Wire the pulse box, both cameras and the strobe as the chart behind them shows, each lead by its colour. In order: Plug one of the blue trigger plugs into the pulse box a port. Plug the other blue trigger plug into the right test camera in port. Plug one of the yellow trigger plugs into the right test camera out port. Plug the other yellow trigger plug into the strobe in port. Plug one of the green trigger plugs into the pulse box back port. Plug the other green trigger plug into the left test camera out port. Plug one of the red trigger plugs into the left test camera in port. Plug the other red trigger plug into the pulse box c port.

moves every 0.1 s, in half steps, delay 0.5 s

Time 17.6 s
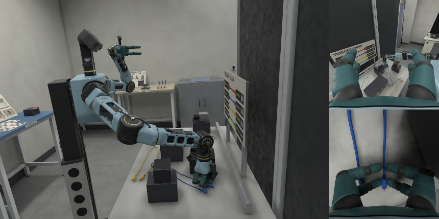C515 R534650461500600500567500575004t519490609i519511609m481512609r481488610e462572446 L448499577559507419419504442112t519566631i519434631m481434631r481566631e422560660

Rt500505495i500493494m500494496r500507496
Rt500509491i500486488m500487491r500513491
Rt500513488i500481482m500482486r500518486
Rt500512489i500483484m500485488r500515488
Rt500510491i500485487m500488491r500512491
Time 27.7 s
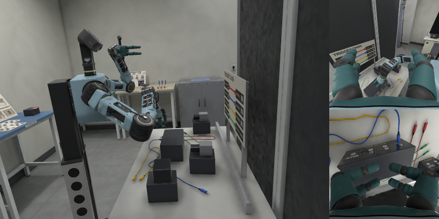C515 R489608543527594519523475594016t519484609i519516609m481516609r481484609e470575459 L448499577558507419419504442112t519566631i519434631m481434631r481566631e422560660

R555516366489522484500
R553522365487522496500
R551528365488522510500
R550534367491522527500
R550542369495522538500
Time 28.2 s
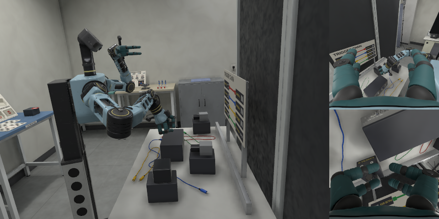C515 R502605513546588511534471590016t519484609i519516609m481516609r481484609e454560434 L448499577558507419419504442112t519566631i519434631m481434631r481566631e422560660

R547552374502522547500
R544560380507520552500
R542574390511520553500
R536588401513520551500
R526598425511516539500
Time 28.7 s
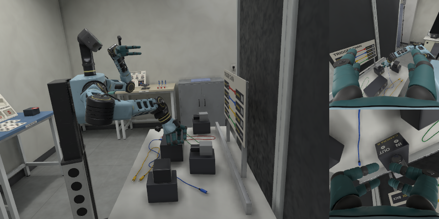C515 R514610484546589496548479585016t519484609i519516609m481516609r481484609e443546427 L448499577558507419419504442112t519566631i519434631m481434631r481566631e421560660

R517600448506512523500
R507586471
R502566486
R498538498
hold
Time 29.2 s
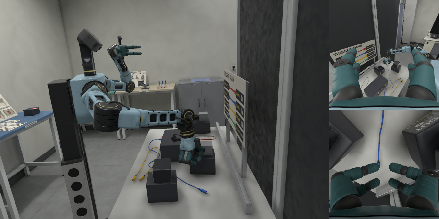C515 R524625458510599497565496576016t519484609i519516609m481516609r481484609e449555430 L448499577559507419419504442112t519566631i519434631m481434631r481566631e422560660

hold
hold
hold
hold
hold
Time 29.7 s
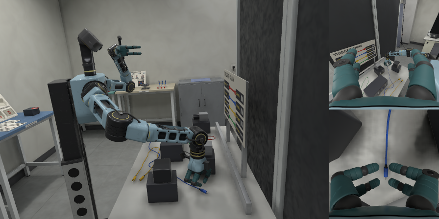C515 R526642451499600500569501572016t519484609i519516609m481516609r481484609e454564436 L448499577559507419419504442112t519566631i519434631m481434631r481566631e422560660

hold
R497496504
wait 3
R499512504502502498500
R501526506
R501536506
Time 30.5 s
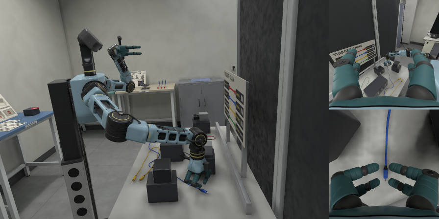C515 R526642451499600500569501572016t519484609i519516609m481516609r481484609e454565436 L448499577558507419419504442112t519566631i519434631m481434631r481566631e422560660

R499534504
R500526502
R498518502
hold
hold
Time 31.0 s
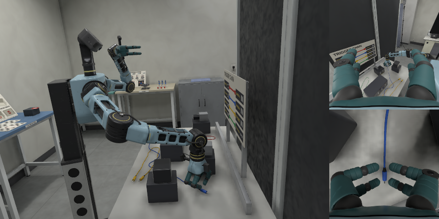C515 R526645452500600501570500572016t519484609i519516609m481516609r481484609e455566437 L448499577559507419419504442112t519566631i519434631m481434631r481566631e422560660

R498500500
hold
hold
R498498502t500505500i500495500m500495500r500505500
hold
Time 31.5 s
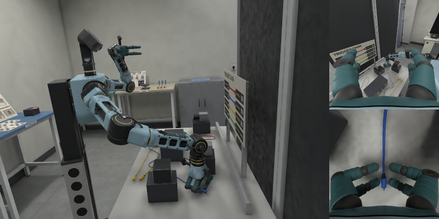C515 R526650452500600501570500572016t519484609i519516609m481516609r481484609e456568439 L448499577559507419419504442112t519566631i519434631m481434631r481566631e422560660

Rt500505500i500495500m500495500r500505500
Rt500505500i500495500m500495500r500505500
Rt500505500i500495500m500500499r500500499
Rt500505500i500495500m500500499r500500499
Rt500504500i500495500
Rt500506499i500495499
Rt500506499i500494499
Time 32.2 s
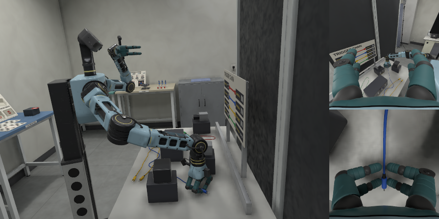C515 R526650452500600501570500572006t519489609i519512609m481512610r481488610e456568439 L448499577559507419419504442112t519566631i519434631m481434631r481566631e422560660

Rt500502498i500498498m500499499
Rt500506495i500490493m500491495r500508495
Rt500510490i500484486m500485489r500515489
Rt500513488i500481482m500482486r500518486
Rt500512489i500483484m500485488r500515488
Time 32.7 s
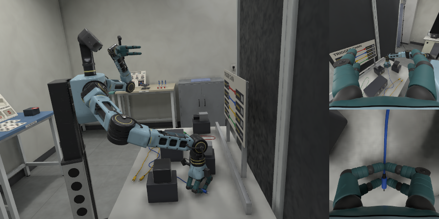C515 R526650452500600501570500572000t519494611i519508611m481513609r481488609e456568439 L448499577558507419419504442112t519566631i519434631m481434631r481566631e422560660

Rt500510492i500486488m500489492r500512491
Rt500508494i500489491m500492494r500509494
Rt500506496i500491494m500495497r500506497
Rt500504498i500494497m500498499r500502499
Rt500504497i500494496
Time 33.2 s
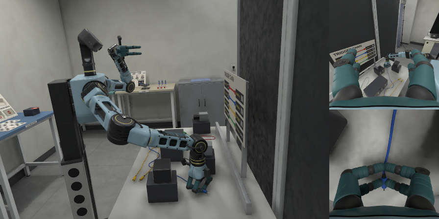C515 R526650452500600501570500572000t519495610i519506610m481509608r481491608e456568439 L448499577559507419419504442112t519566631i519434631m481434631r481566631e422560660

hold
hold
hold
Rt500501497i500497496m500499499r500502499
Rt500496498i500503498m500502500r500499500
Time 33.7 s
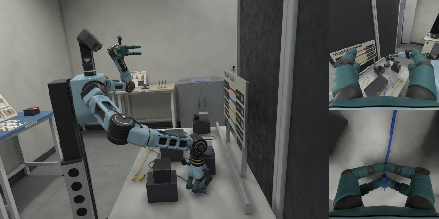C515 R526650452500600501570500572000t519495610i519507610m481509608r481490608e455568439 L448499577559507419419504442112t519566631i519434631m481434631r481566631e422560660

Rt500492499i500506499m500504501r500496501
Rt500492500i500507500m500504501
Ri500505500m500504501r500496501
Rt500498500r500498501
Rm500501500
hold
Rm500499500r500501500
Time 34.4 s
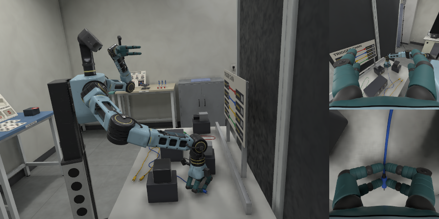C515 R526650452500600501570500572002t519491609i519509609m481511608r481489608e456568439 L448499577559507419419504442112t519566631i519434631m481434631r481566631e422560660

hold
hold
Rt500505500i500495500m500495500r500505500
Rr500505500
Rt500505500i500495500m500495500r500505500
Rt500505500i500495500m500501500r500500499
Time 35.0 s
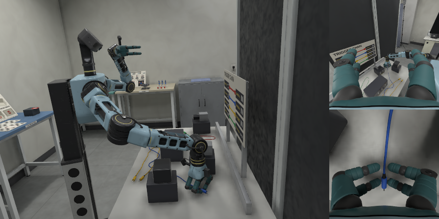C515 R526650452500600501570500572012t519486609i519514609m481514609r481486609e456568439 L448499577559507419419504442112t519566631i519434631m481434631r481566631e422560660

Rt500505500i500495500
Rt500505500i500495500
Rt500505500i500495500
Rt500506499i500494499
Rt500502498i500497498
Rt500506494i500491492m500492495r500508495
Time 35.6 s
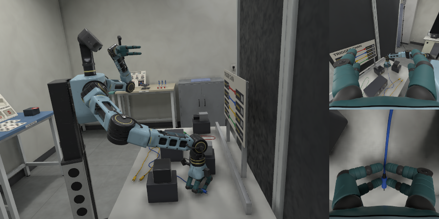C515 R526650452500600501570500572001t519492609i519509609m481512610r481488610e456568439 L448499577559507419419504442112t519566631i519434631m481434631r481566631e422560660

Rt500510490i500485486m500486490r500514490
R498500500t500513488i500481482m500482486r500517486
Rt500512489i500483484m500485488r500515488
Rt500510492i500485488m500488491r500511491
Rm500489492r500511492
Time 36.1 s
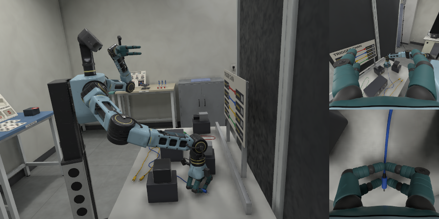C515 R526650452500600501570500572000t519495611i519507612m481513609r481488609e456568439 L448499577559507419419504442112t519566631i519434631m481434631r481566631e422560660

Ri500485487m500489491r500511491
Rt500510491m500488491r500512491
Rt500511491i500484486m500488490r500512490
Rm500487490r500513490
Rt500511490i500483485m500487489r500513489
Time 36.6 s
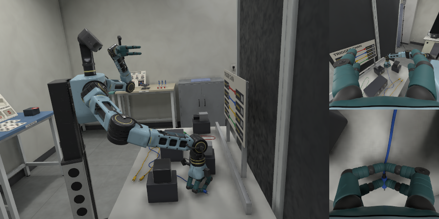C515 R526650452500600501570500572000t519495610i519506610m481509607r481491607e456568439 L448499577559507419419504442112t519566631i519434631m481434631r481566631e422560660

Rt500512490m500486489r500514489
Rt500512489i500482483m500486488r500514488
R498498502
R498492502
R498480502
R498462502
R495438503
R493412507498498498500
R489392516496494489500
R485376528490490474500
R476374540485486461500
R470380554481482448500i500482484
R461396570480480440500
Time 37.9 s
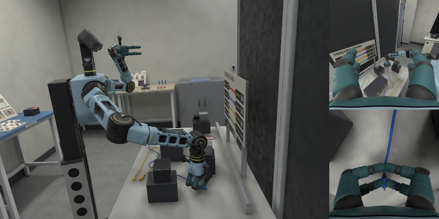C515 R526645452500600501570500572000t519495609i519506610m481509607r481491607e455566437 L449499577558507419419504442112t519566631i519434631m481434631r481566631e422560660

R454414587481476436500
R447436604488472445500
R440462619495468462500
R437488625505466483500
R438518621519464507500
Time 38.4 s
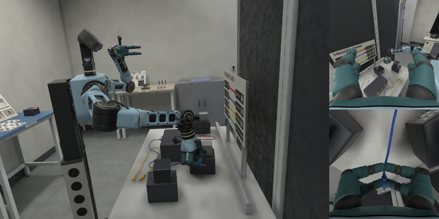C515 R524620458521597493563492577000t519495609i519506610m481509607r481491607e445550428 L448499576558507419419504442112t519566631i519434631m481434631r481566631e422560660

R444540610532462526500
R451560595542460536500
R461574582550460539500
R470588568556460537500
R482596556557462533500
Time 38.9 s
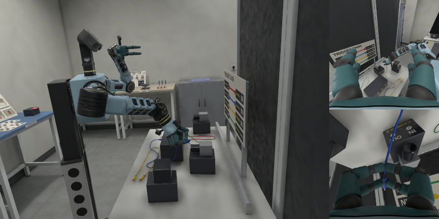C515 R514607480555583493542480589000t519495609i519506610m481509607r481491607e439539426 L448499577558507419419504442112t519566631i519434631m481434631r481566631e422560660

R497596538555466524500
R512586524548472517500r500514488
R521568510535480508500m500490492r500510492e523560520
R522548504522486504500
R514524501
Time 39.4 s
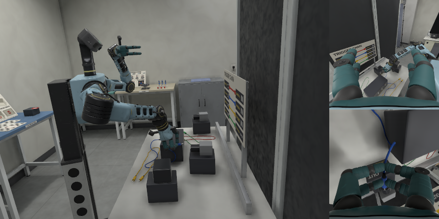C515 R503621501531590531523461589000t519495610i519506610m481509607r481491607e442546426 L448499577559507419419504442112t519566631i519434631m481434631r481566631e422560660

R506510501
hold
hold
hold
hold
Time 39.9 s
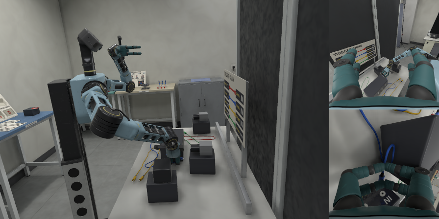C515 R505638507511578562513437576000t519495610i519506610m481505605r481495605e446558430 L449499577559508419419504442112t519566631i519434631m481434631r481566631e422560660

hold
R498500500
R498500498
hold
hold
hold
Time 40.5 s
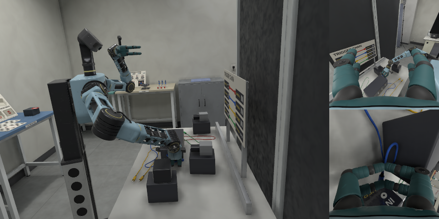C515 R506639507510577563512436576000t519495610i519506610m481505605r481495605e447560431 L448499577559507419419504442112t519566631i519434631m481434631r481566631e421560660

hold
R496476499491502494500
R492454499480506486500
R485440495462510475500
R477444492447514468500
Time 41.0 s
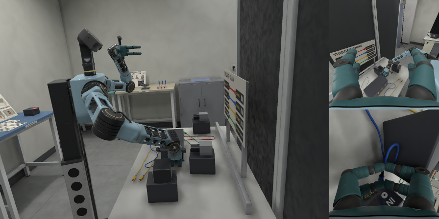C515 R506639506510577563512436576000t519495610i519506610m481505605r481495605e447560431 L448499577558507419419504442112t519566631i519434631m481434631r481566631e421560660

R474454487433516464500
R473466481429518465500
R463488469434516482500i500482483
R446512460446512507500
R435544456463506538500
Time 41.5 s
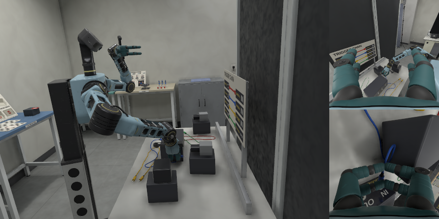C515 R505633505519584551509447584000t519495610i519506610m481505605r481495605e446555429 L449499577558507419419504442112t519566631i519434631m481434631r481566631e421560660

R434568462478502557500
R440584471490500557500
R449588479496500544500
R460576487497498526500
R471558493
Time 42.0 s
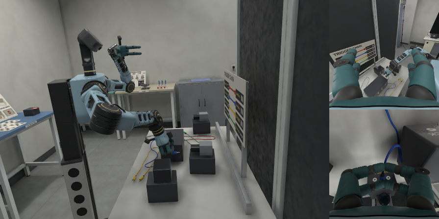C515 R497629499532594507513488598000t519495609i519506610m481505605r481495605e446554429 L448499577558507419419504442112t519566631i519434631m481434631r481566631e421560660

R480534498
hold
hold
hold
hold
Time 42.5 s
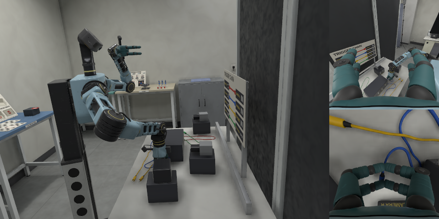C515 R485646493501600500515499599000t519495609i519506610m481505605r481495605e448562432 L449499577559508419419504442112t519566631i519434631m481434631r481566631e421560660

R498500500
hold
hold
hold
R498500500
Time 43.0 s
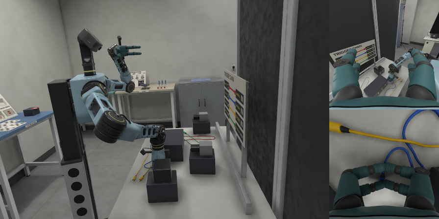C515 R484649493501600500515500599000t519495609i519506610m481505605r481496604e448563432 L448499577559507419419504442112t519566631i519434631m481434631r481566631e421560660

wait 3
Rr500509493
Rt500508492i500487488m500494495r500506496
Rt500498497i500499495m500502501r500497502
Rt500490499i500508499m500509504r500490505
Rt500489500i500510500m500510504r500489505
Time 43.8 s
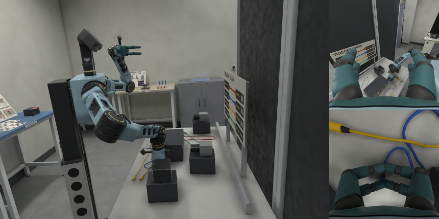C515 R484649493500600500514500599000t519495609i519506610m481505605r481495604e448563432 L448499577559507419419504442112t519566631i519434631m481434631r481566631e421560660

Rr500489505
Rr500490506
Rr500490506
Rr500490507
Rr500490507
Rr500490508
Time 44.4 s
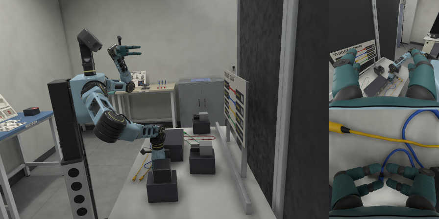C515 R484649493501600500514500599010t519486608i519513609m481513608r481491605e448563432 L448499577559507419419504442112t519566631i519434631m481434631r481566631e421560660

R500502498r500491508
R500500500
R500490500r500493507
R498476500r500500502
R498462500r500505497
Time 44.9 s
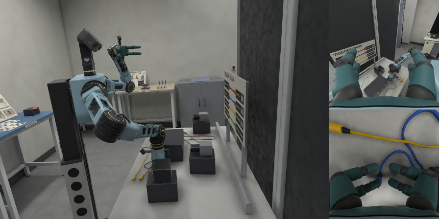C515 R483648493501600500515500599016t519484609i519516609m481516609r481485606e448563432 L448499577559507419419504442112t519566631i519434631m481434631r481566631e421560660

R496462499r500507496
R498472502
hold
hold
hold
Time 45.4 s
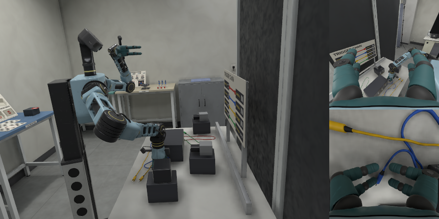C515 R484646493500600500515500599016t519484609i519516609m481516609r481478613e448562432 L449499577558507419419504442112t519566631i519434631m481434631r481566631e422560660

hold
R496476499500504500500
R498456498500510500500
R501448492500530500500
R504456489500550502500
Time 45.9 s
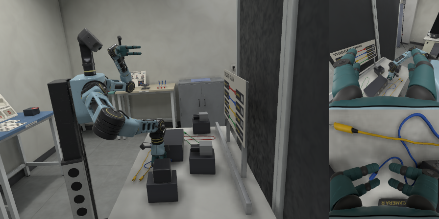C515 R484642493500600500514500599016t519484609i519516609m481516609r481484610e448560431 L448499577559507419419504442112t519566631i519434631m481434631r481566631e421560660

R507476485502564502500
R509494485502568500500
R509518485500564500500
R506534487500556500500
R504542491500536500500
